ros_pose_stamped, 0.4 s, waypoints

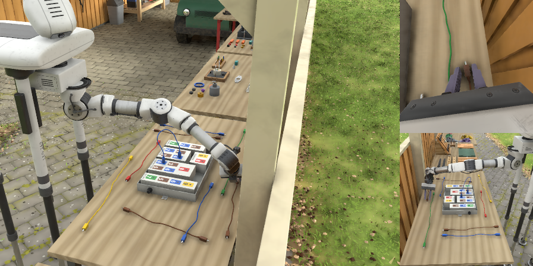R 936 86 22, 9 60 -79, 98 10 18, 26. Base. Camera 1152 -1315 1026, -24 84 -48, 96 28 2
pose: {position: {x: 0.9361, y: 0.0861, z: 0.0222}, orientation: {x: -0.614, y: -0.721, z: -0.272, w: 0.170}}
gripper: {position: 0.0256}
base: {forward: 0.0000, left: 0.0000, turn_left: 0.000}

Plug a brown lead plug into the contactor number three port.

pose: {position: {x: 0.9360, y: 0.0858, z: 0.0225}, orientation: {x: -0.617, y: -0.719, z: -0.273, w: 0.169}}
gripper: {position: 0.0021}
base: {forward: 0.0000, left: 0.0001, turn_left: 0.000}
